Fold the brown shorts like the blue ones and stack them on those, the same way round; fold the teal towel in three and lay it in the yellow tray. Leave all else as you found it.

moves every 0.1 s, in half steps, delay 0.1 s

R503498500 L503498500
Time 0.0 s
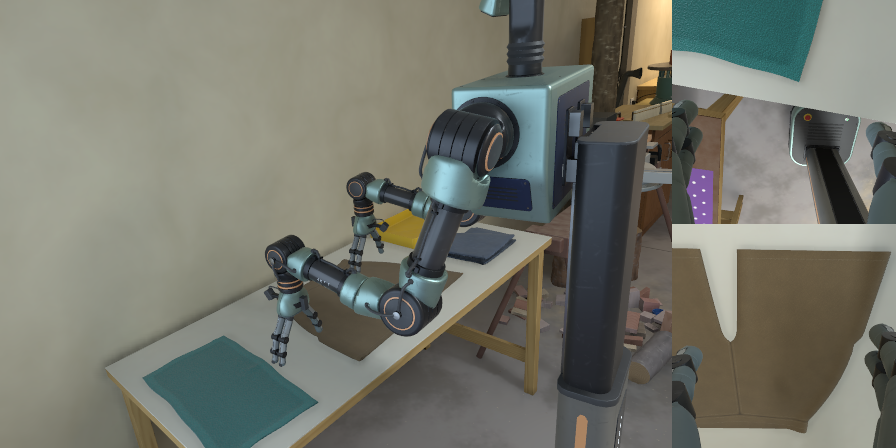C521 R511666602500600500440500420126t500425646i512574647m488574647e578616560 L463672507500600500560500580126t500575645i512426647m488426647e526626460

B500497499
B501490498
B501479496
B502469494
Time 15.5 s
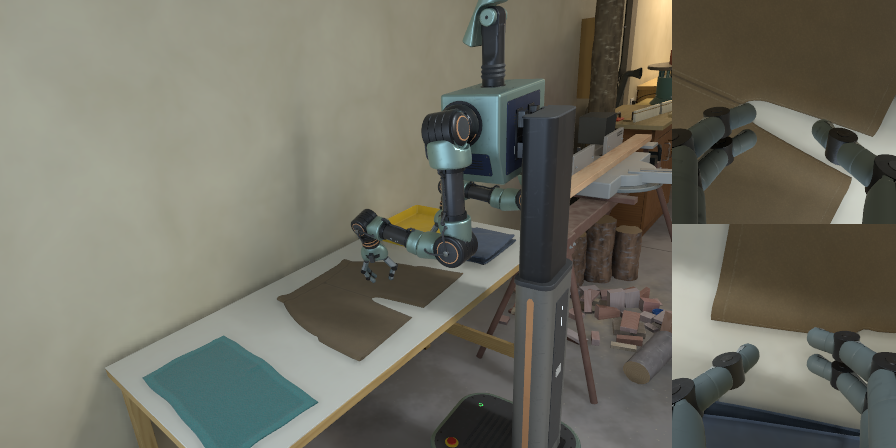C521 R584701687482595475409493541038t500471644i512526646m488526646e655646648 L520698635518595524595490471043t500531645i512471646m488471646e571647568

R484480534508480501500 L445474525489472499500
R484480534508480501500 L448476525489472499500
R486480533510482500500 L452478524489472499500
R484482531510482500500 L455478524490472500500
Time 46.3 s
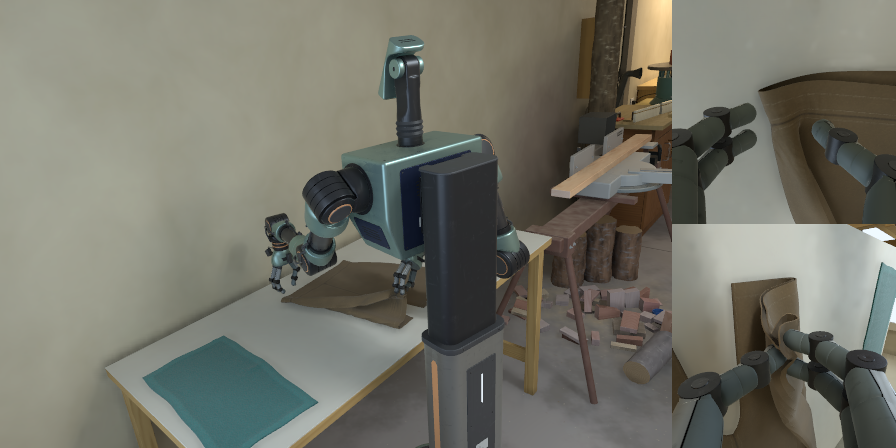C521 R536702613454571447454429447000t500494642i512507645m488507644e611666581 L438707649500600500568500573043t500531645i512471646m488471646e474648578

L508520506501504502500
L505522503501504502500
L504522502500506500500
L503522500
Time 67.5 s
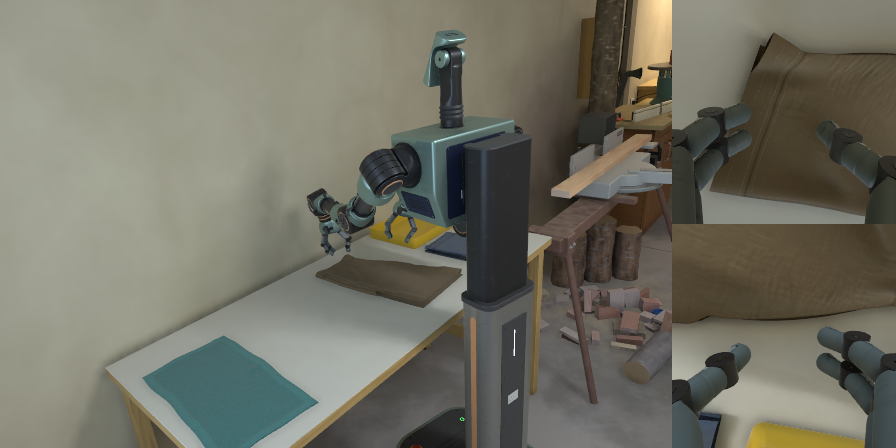C521 R545696711473595485410481540052t500465646i512534646m488534647e602664656 L486702707524596511590482460051t500535645i512466646m488466646e505640628

R460508528500530490500 L488500482503530510500
R462510529498530488500 L489500483503530510500
R459512529498530488500 L490500485503530510500
R460512528500528490500 L492502484504528507500
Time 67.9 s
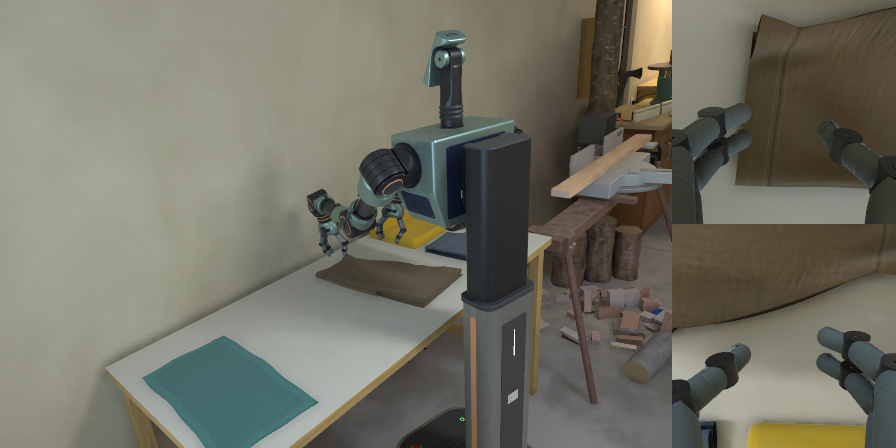C521 R536698718479597488420489559052t500465646i512534646m488534647e593659661 L483702704520598509580489441051t500535645i512466646m488466646e506643627

R462512526500528490500 L492502484504528507500
R468512524500526490500 L490502485502526509500
R473510520500524490500 L491502486502522509500
R476508518499520493500 L495500488502518506500
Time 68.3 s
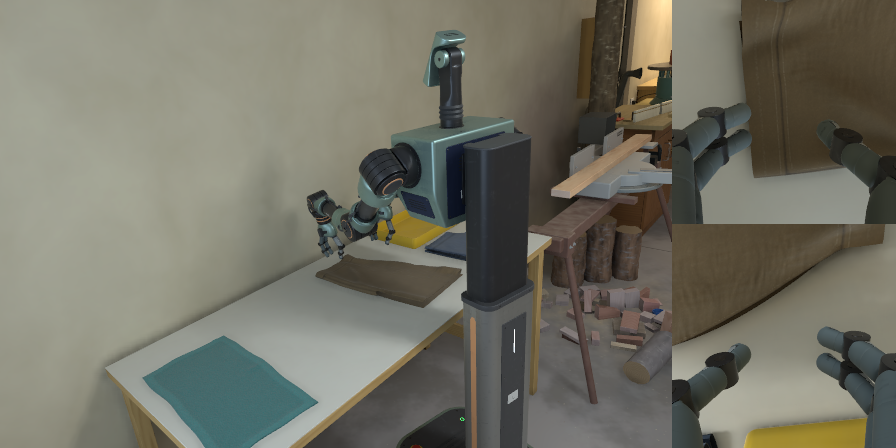C521 R528702724485598491433496574052t500465646i512534646m488534647e586653666 L481703701515599507567495426051t500535645i512466646m488466646e507645625

R480506514499516496500 L497500490504516505500
R485504510500512497500 L496500493503512503500
R491502505500508497500 L498500494500508503500
R494500502 L499498496500504503500
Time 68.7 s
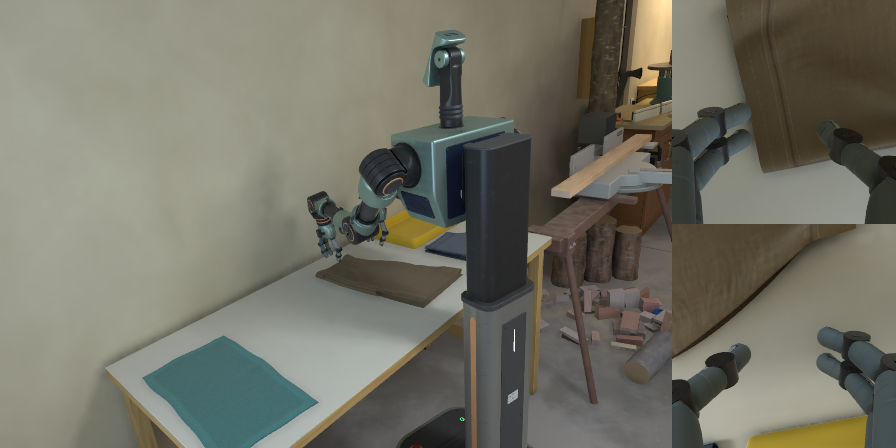C521 R523703727488599492443500582052t500465646i512534646m488534647e582648671 L479704699513599508557499418051t500535645i512466646m488466646e508647623

L500498497501502502500
hold
hold
hold
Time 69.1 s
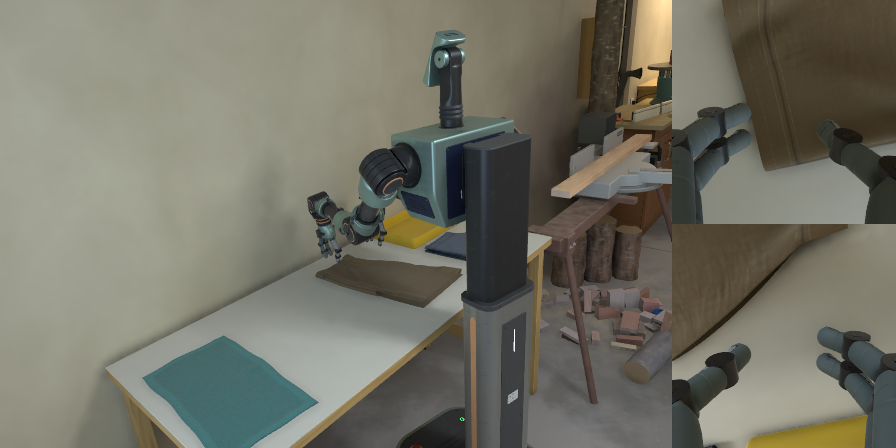C521 R522704728489599492444501583052t500465646i512534646m488534647e581647672 L479704699512599508556500417051t500535645i512466646m488466646e508647623

hold
L503496497
R504498499
hold
L502498499
R500498497
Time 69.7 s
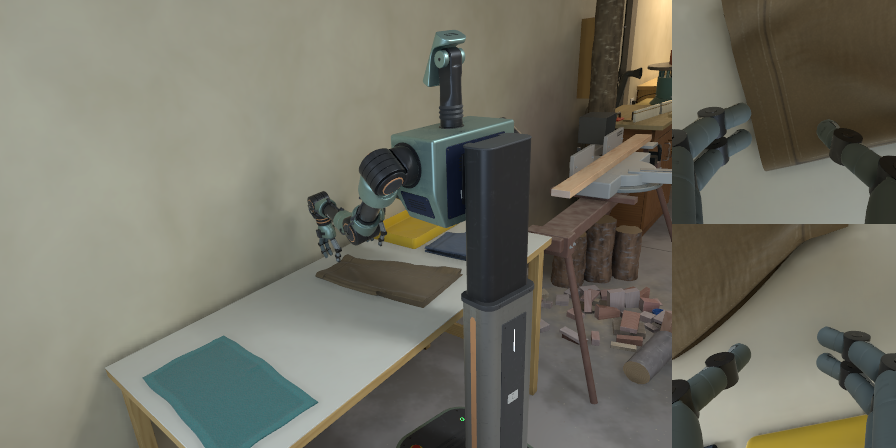C521 R523704728489599492444500583052t500465646i512534646m488534647e581647672 L479704699512599508556500417051t500535645i512466646m488466646e509647623

L502498499
B495496504
B486489510
B475481517
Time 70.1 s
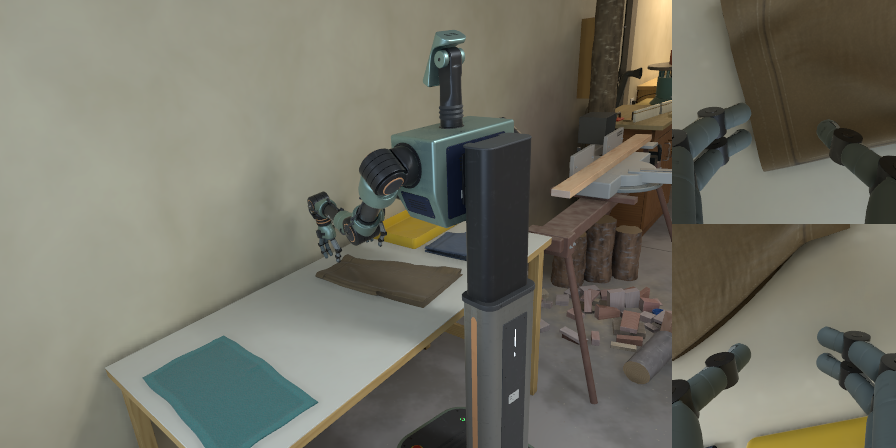C521 R522704727489599492443501582052t500465646i512534646m488534647e582647671 L479704698512599508556500417051t500535645i512466646m488466646e509647622

B465475524
B458469529
B452464533
B450461536
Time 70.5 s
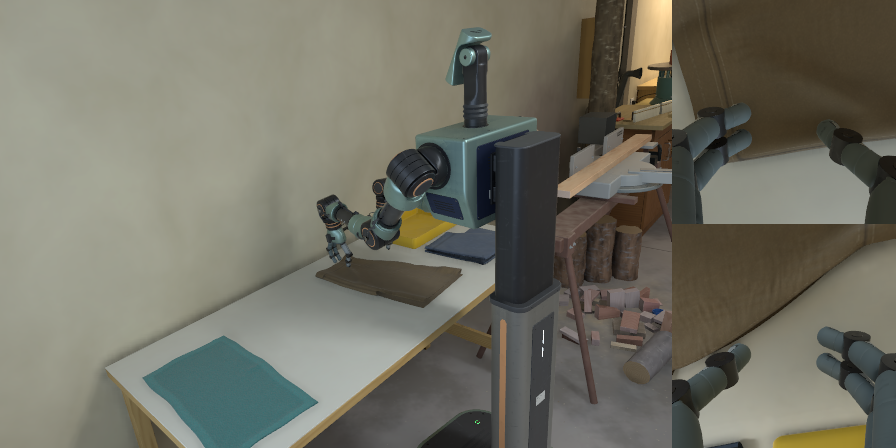C521 R531704715490599491437500578052t500465646i512534646m488534647e592648665 L490704683511599509562500422051t500535645i512466646m488466646e524648611

B448460538
B450461536
B453463534
B457467531
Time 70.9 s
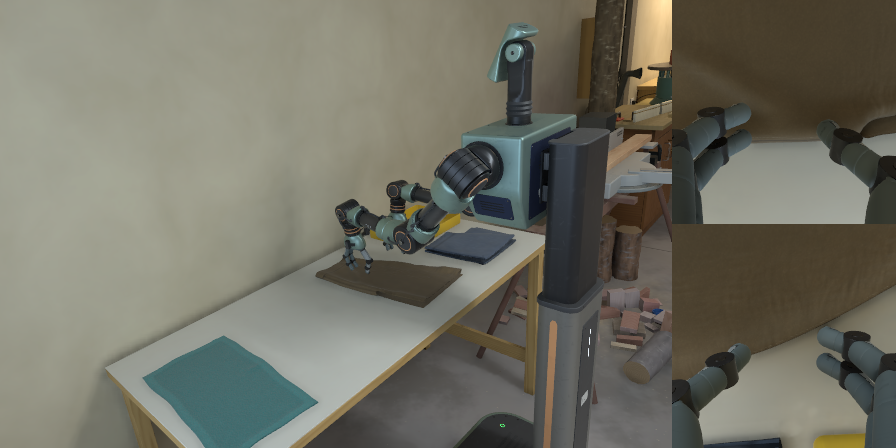C521 R544704701491599490429500571052t500465646i512534646m488534647e610647658 L507704664510599510570500429051t500535645i512466646m488466646e547647597

B465474525
B474481519
B483487513
hold
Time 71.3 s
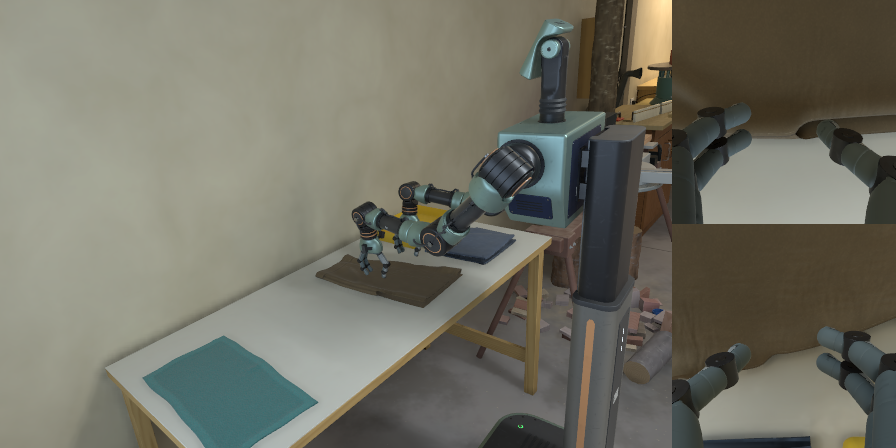C521 R553704692491599489425500566052t500465646i512534646m488534647e623647654 L519703653509599511575500434051t500535645i512466646m488466646e565647588

hold
hold
hold
hold
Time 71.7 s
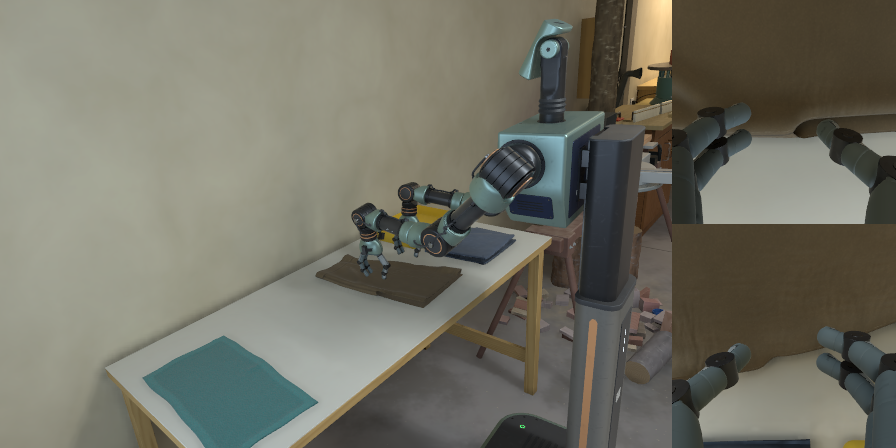C521 R552704692492599489424501565052t500465646i512534646m488534647e624647653 L518704653509599510575500434051t500535645i512466646m488466646e567647587

hold
hold
hold
hold
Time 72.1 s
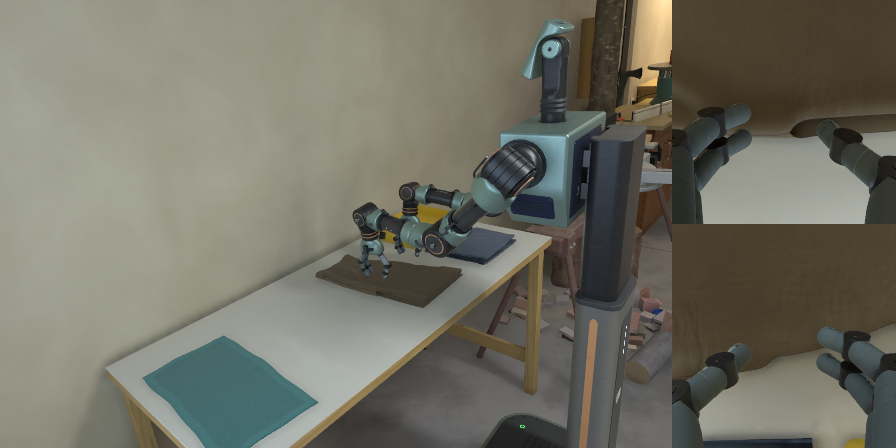C521 R553704692491599489424500565052t500465646i512534646m488534647e624647653 L519704653509599511575500434051t500535645i512466646m488466646e567647587

hold
R502500499 L502500499
R503502497 L504502499
R503506497 L503506500
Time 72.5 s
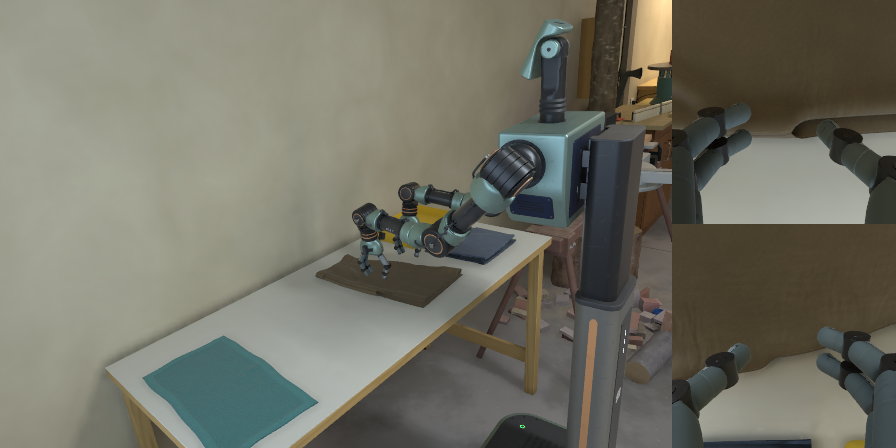C521 R553704692491599489424501565052t500465646i512534646m488534647e624647653 L519704653509599511575500434051t500535645i512466646m488466646e567647587

R502510499502500499500 L503510500
R499512498 L501512502
R499514498 L501514502498500501500
R500516497503500500500 L501516502
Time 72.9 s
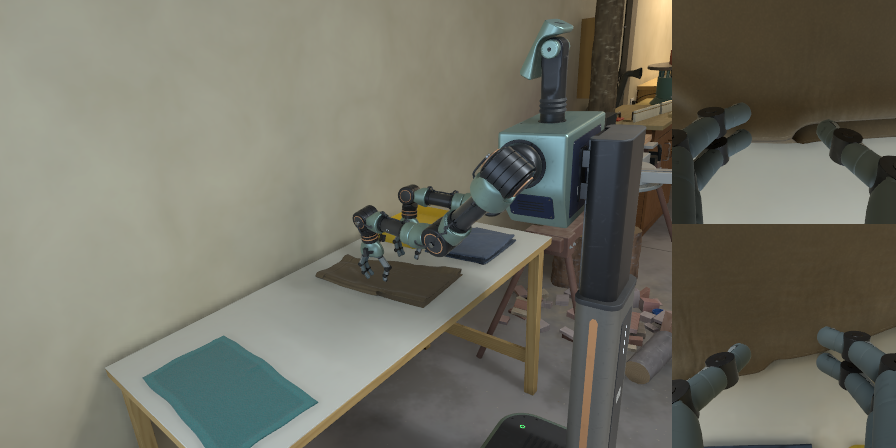C521 R553707692492599490424501565052t500465646i512534646m488534647e624647653 L519707653509599510575500434051t500535645i512466646m488466646e567647587

R502516499 L504516502
R500516497502500499500 L504516502
R502516499 L501514502
R502516499502500499500 L500514500
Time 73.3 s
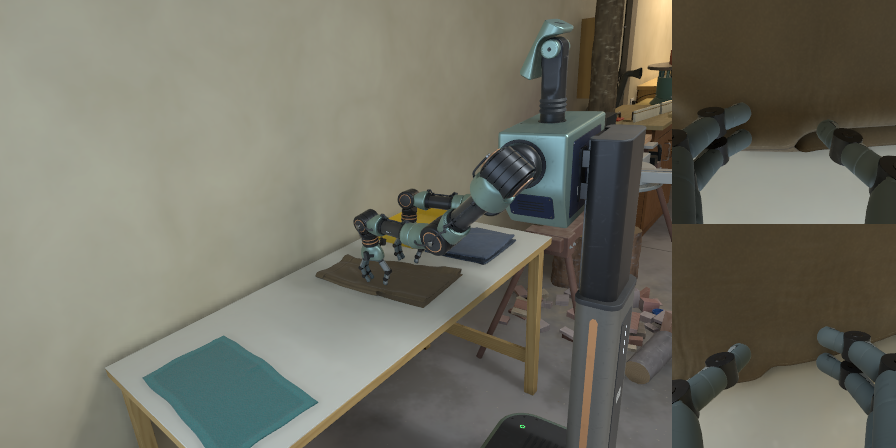C521 R552711692493599491424500565052t500465646i512534646m488534647e623646653 L519711654509599510575500434051t500535645i512466646m488466646e566646588

R502516499 L502516499498500501500
R502514499 L503516497
R502516499503500500500 L503516497
R502514499 L502516499
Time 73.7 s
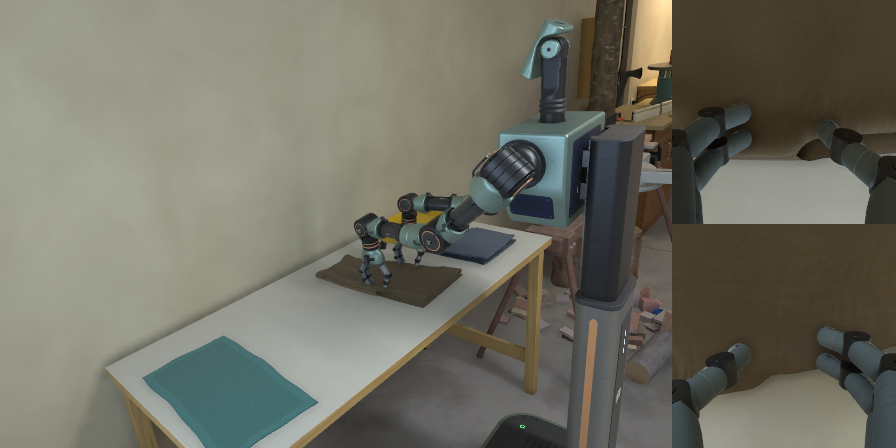C521 R552715692493599492424500565052t500465646i512534646m488534647e623646654 L519715654508599509575500434051t500535645i512466646m488466646e565645588

R502514496502500499500 L502516499
R502514499 L502514499
R502512499 L503510497500500503500
R503508497 L503508497
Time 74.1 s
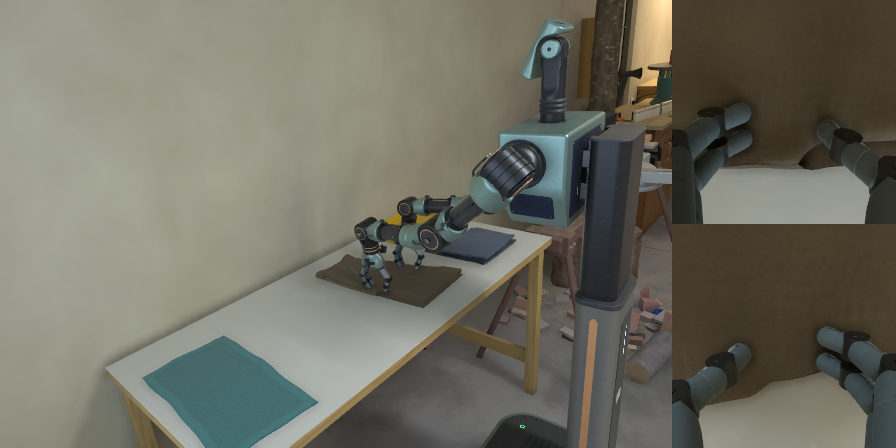C521 R552718692494600493424500565052t500465646i512534646m488533646e622645654 L519718654508599509575500434051t500535645i512466646m488467646e564644589

R503508497502500499500 L503510497m500499501
L502508496499500498500
Rm500501501 L502508496m500498501
hold
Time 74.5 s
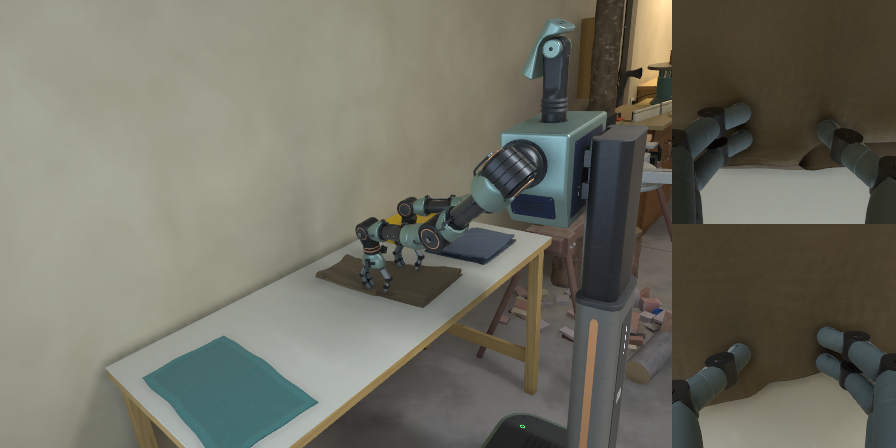C521 R552718692494600494424499565052t500465646i512534646m488533646e622644654 L519718654507599509575501434051t500535645i512466646m488467646e564644589

Rt500501500
Rt500504500i500496500m500497501 Lt500496500i500504500m500503501
R503508497501500502500t500505500i500495500m500496500 L502508496500500500500t500495500i500505500m500504501
R503508497505502503500m500495500 L503508495501500502500
Rt500505500i500495500m500495500 L505508493501500502500t500495500i500505500m500504500
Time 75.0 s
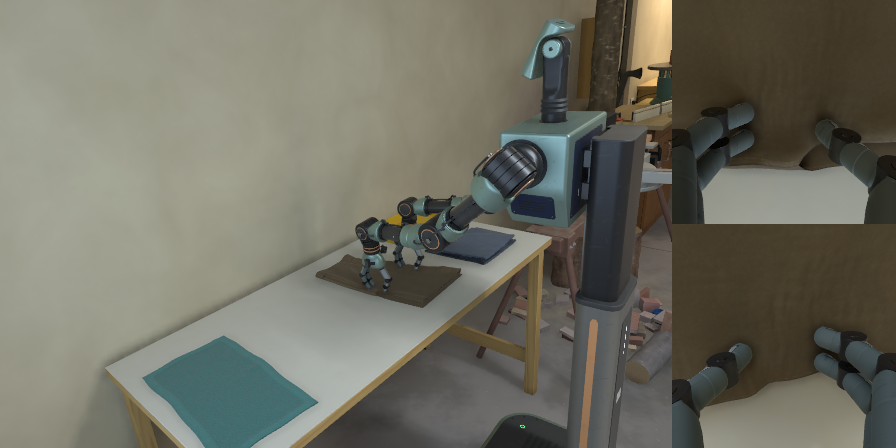C521 R552718692493600495425498566048t500466646i512531646m488531646e622645654 L518718655506599510575502434047t500533645i512469646m488469646e564644589

R505508496501500502500t500501500i500495500m500495500 Lt500495500i500505500m500505500
Rt500499500i500495500m500495500 Lt500495500i500505500
Rt500499500i500495500m500495500 Lt500495500i500505500m500505500
Ri500495500m500495500 Lt500495500i500505500m500505500
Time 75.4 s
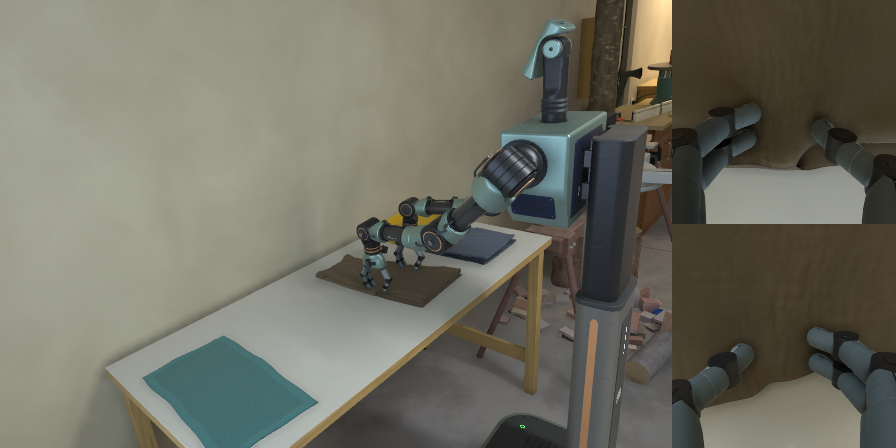C521 R552718692492600496425497566043t500467645i512525646m488527647e623646652 L519718654505599510575503434040t500530645i512475646m488470647e566645588

Ri500495500m500495500 Lt500495500i500505500m500505500
Ri500495500m500495500 Lt500495500i500505500m500505500
Ri500495500m500495500 Lt500495500i500505500m500505500
Ri500495500m500494500 Lt500495500i500505500m500505500
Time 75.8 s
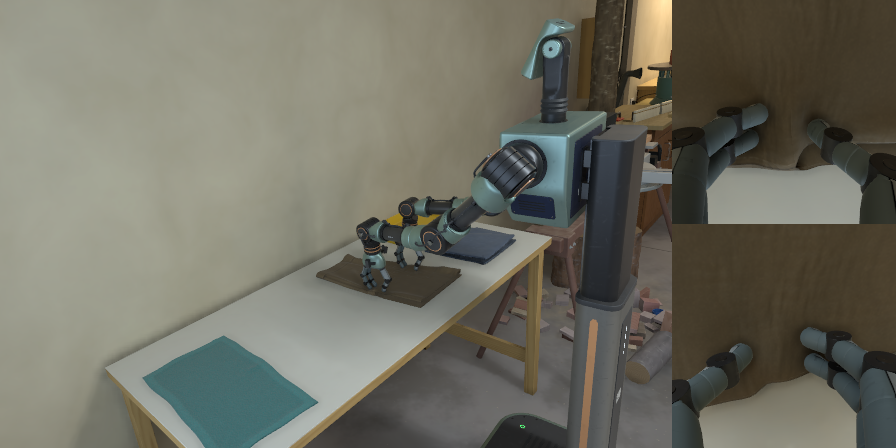C521 R552718692492600497425496566039t500466645i512520647m488523647e623646652 L519718654505599510575503434033t500527646i512480647m488472647e566645588

Ri500495500m500494500 Lt500495500i500505500m500505500
Ri500495500m500494499 Lt500495500i500505500m500500499
Ri500495500m500494499 Lt500494500i500505500
Ri500495500m500494500 Lt500494500i500505500
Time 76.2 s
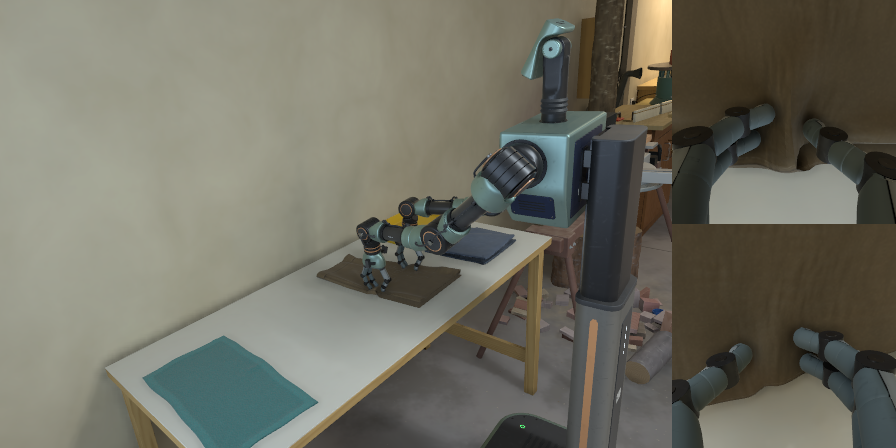C521 R552718692492600497425496566034t500466645i512515647m488520647e623646652 L519718654505599510575503434027t500523646i512485647m488473646e566645588

Ri500495500m500495500 Lt500500499i500506500m500499501
Ri500494500m500494500 Lt500501500i500506500m500499501
Ri500494499m500494499 Li500507499
Ri500494499m500494499 Li500508499
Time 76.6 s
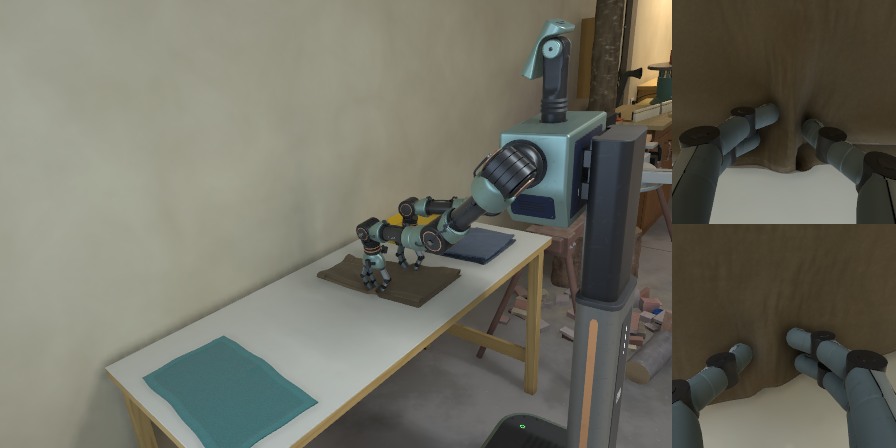C521 R552718692492600497425496566030t500466645i512509647m488515647e623646652 L519718654505599510576503434024t500523645i512488648m488473646e566645588

Ri500494500m500494500 Li500508499
Rm500494500 Lt500498499i500504498m500500501
Ri500495500m500494500 Lt500486495i500512494m500510498
Rm500493499 Lt500474488i500521488m500519494
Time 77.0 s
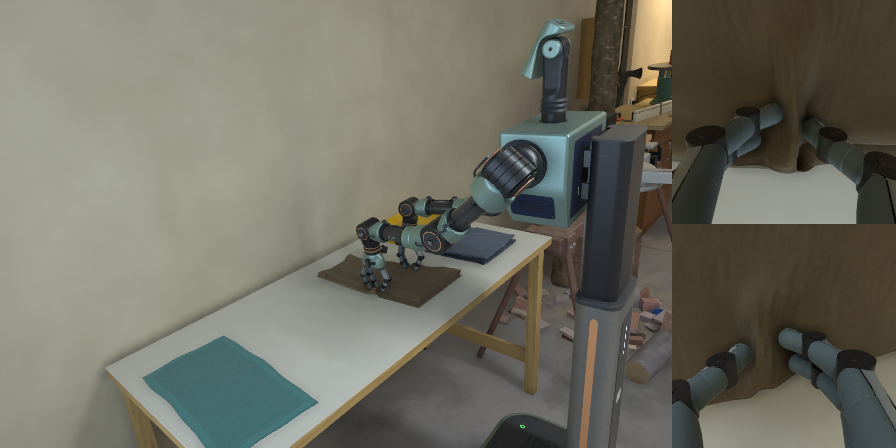C521 R552718692492600497425496566025t500466645i512504647m488511647e623646652 L519718654505599511576503435022t500523645i512491648m488475646e566645588

Rm500493499 Lt500469484i500526485m500524491
Ri500498500m500494500 Li500524487m500519493
Rm500495500 Lt500477488i500525487
Rm500499499 L502504496t500477487
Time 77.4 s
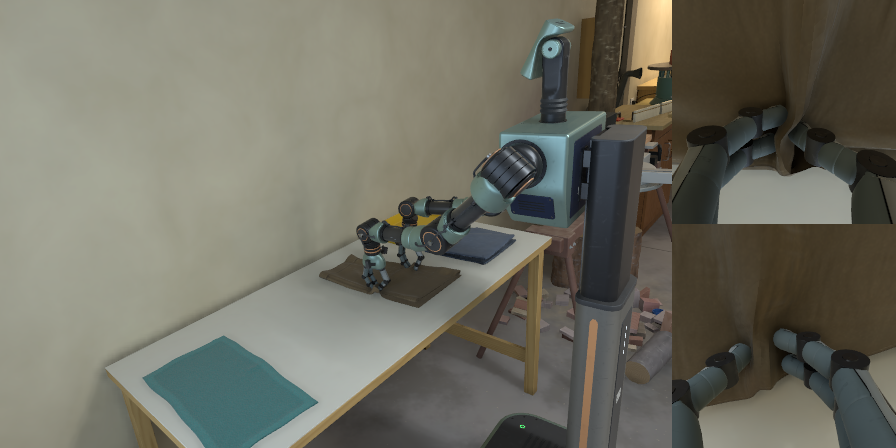C521 R552718692492600497425496566020t500466645i512500647m488505647e623647652 L519719654505599511576503435002t500512641i512495646m488489642e566646588

Rt500515497i500490495m500490495 Lt500476487i500526486
R506510498t500528491i500482489m500481489 Lm500512495
Rt500534487i500477485m500476486 Li500527486
R503506500t500528488i500482488m500480489
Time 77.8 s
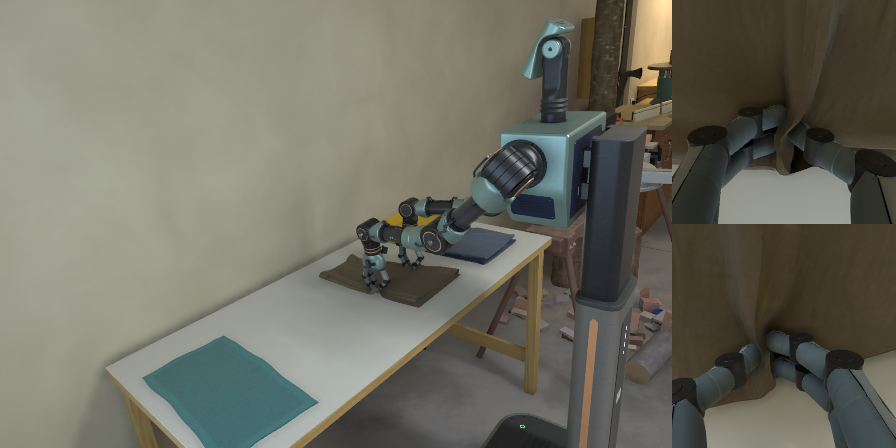C521 R552719692492600496425497566003t500475643i512494644m488496643e623647652 L519719654506599511576503435002t500511642i512494646m488489643e566645588

hold
Rt500528488 Lt500475486i500527485m500513494
hold
hold
Li500528485
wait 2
R506502498499500498500 L502504496
R507500496497500497500
Lm500513494
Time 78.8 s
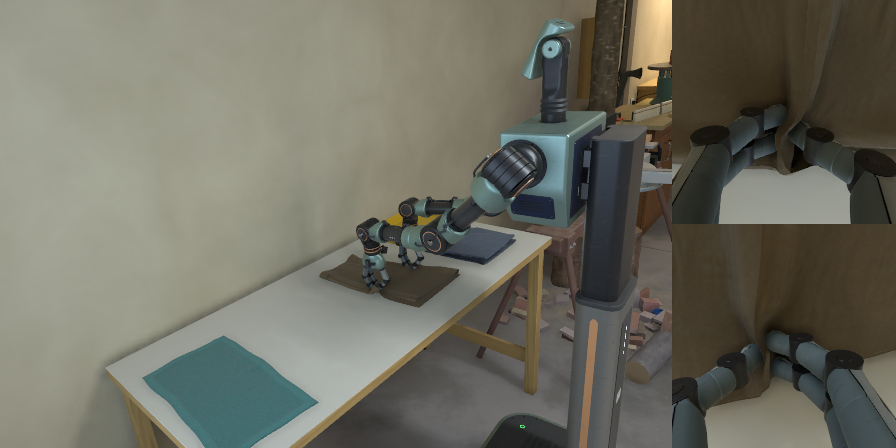C521 R552718692493600496425497566002t500476643i512494644m488495644e623647652 L519718655506599511576503435001t500511642i512495647m488490643e566645588

R506502498m500481488 L503502495
hold
hold
Li500528484
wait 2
R506500498 L502500496
R506496498 L502496496500500500500
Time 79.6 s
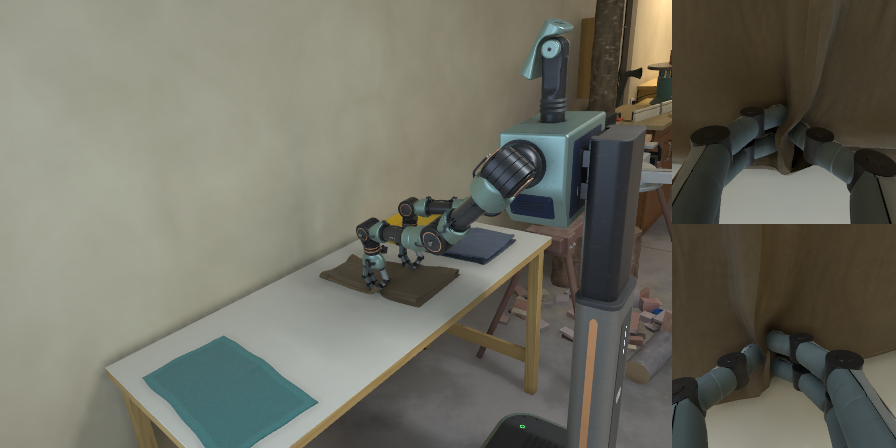C521 R552718691493600496425498566002t500476643i512494644m488495644e623647652 L519718654506599511576503435001t500511642i512495647m488490643e566646588

R504490499498500501500 L502490496
R504484499 L502484496
R503478500500500503500 L503478497503500500500t500474485m500513494
R503476500500500503500 L503476497
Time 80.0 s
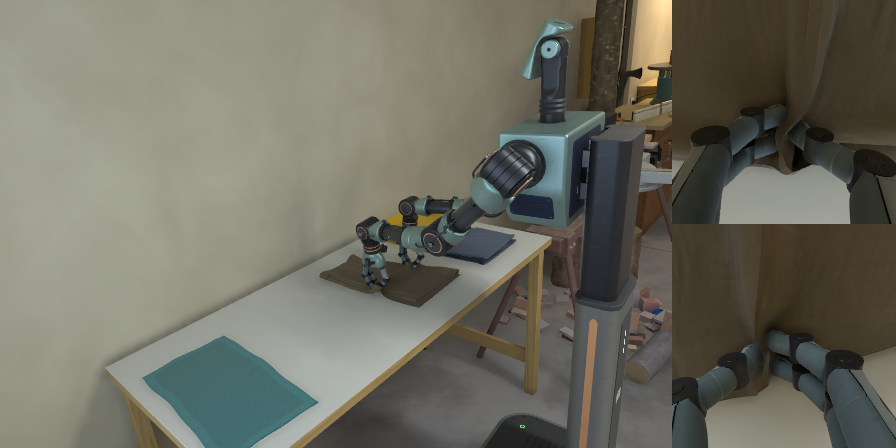C521 R553717691493600495425498566002t500476643i512494644m488495644e624647652 L519717654506599511576503435001t500511642i512495647m488490643e567646587

R501474502500500503500t500527488 L502476496
R501476502500500503500 L502474499502500499500i500529483
R500476500500500503500 L502476499
R500476500500500503500 L502476496503500500500
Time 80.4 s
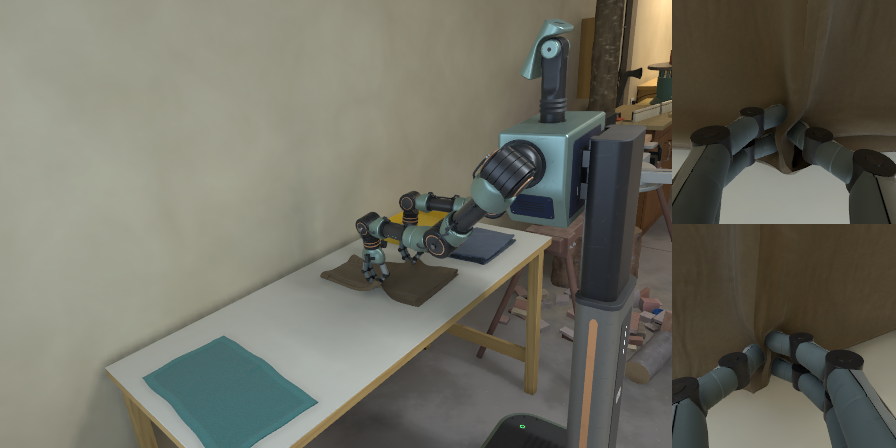C521 R552712692490599495425496566001t500477643i512494644m488495644e625648651 L519712654506599513576504435001t500511643i512494647m488490643e568648587

R500476500498500504500 L502474496
R503476500 L503476497
R503476500498500501500 L502476499502500499500
R500478500498500501500 L502478499
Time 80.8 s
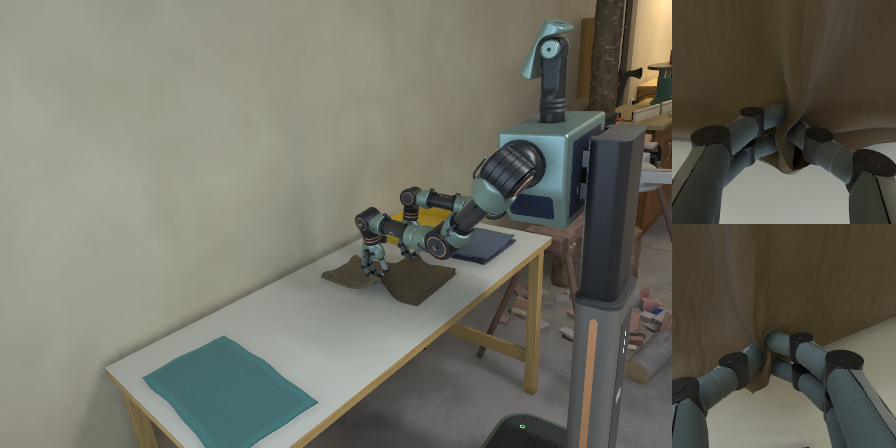C521 R552707692488599494425495566001t500477643i512494644m488495644e625649651 L519707654506599514576505435001t500511643i512494647m488490643e569649586

R500484500 L502484499
R502490499 L502488499
R502494499501500502500 L502492499501500502500
hold
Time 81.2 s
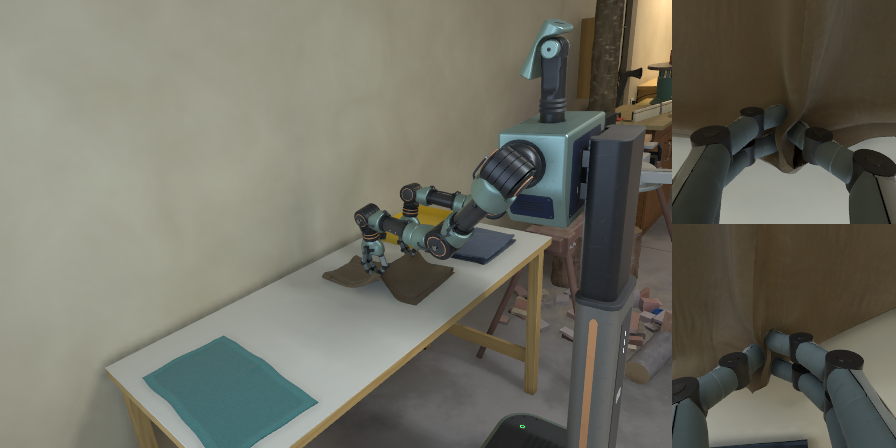C521 R552704692488599493425495566001t500477643i512494644m488495644e625649651 L519704654507599515576505435001t500511643i512494647m488490643e569649586

hold
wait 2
R503496500
hold
hold
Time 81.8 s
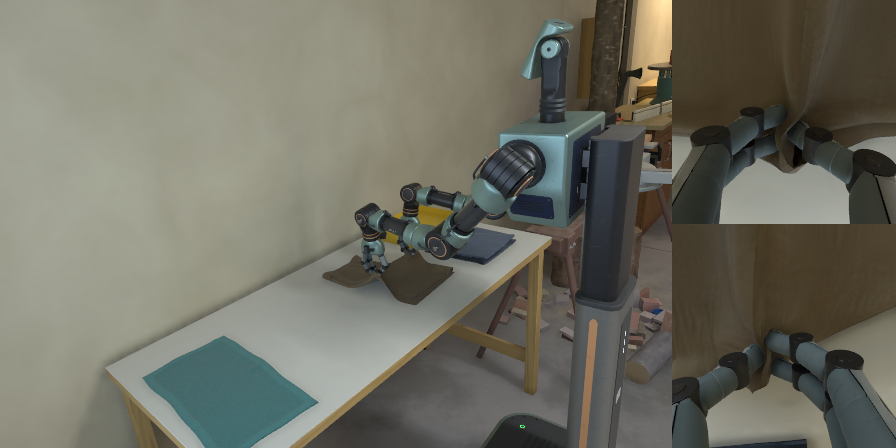C521 R552704692487599494425495566001t500477643i512494644m488495644e625649651 L519704654506599515576505435001t500511643i512494647m488490643e569649586

R502492499 L500492497
R502482499e497478505 L500482497e494478502
R502468499e497462505 L502468499e494462502
R503456497e497452505 L503456497e494452502
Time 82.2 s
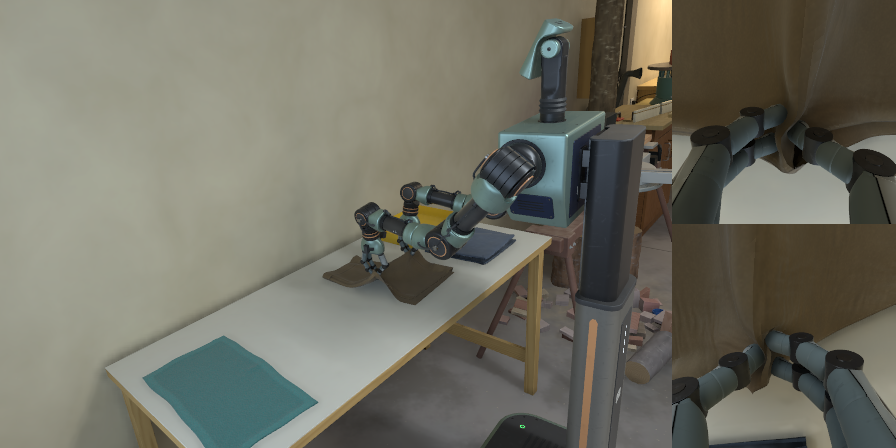C521 R552703692487599493425495566001t500477643i512494644m488495644e625648651 L519702654506599515576505435001t500511643i512494647m488490643e569648586

R503448497e498454504 L505448496e494454502
R503440497e497452505 L503440497e494452502
R502446499e497452505 L502448499e494452502
R502456499e497454505 L500456497e494454502
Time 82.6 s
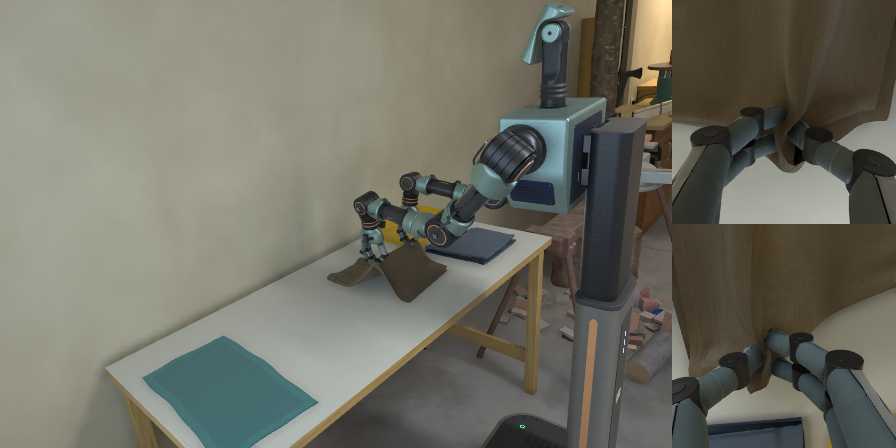C521 R552692692487599494425494566001t500477643i512494644m488495644e625638651 L519692654506599515576505435001t500511643i512495647m488490643e569638586

R502456499e498454507 L500456497e494454502
R503454497e498454507 L502454499e494454502
R503456497e498454507 L503456497e494454502
R504458499e498454507 L503456497e494454502
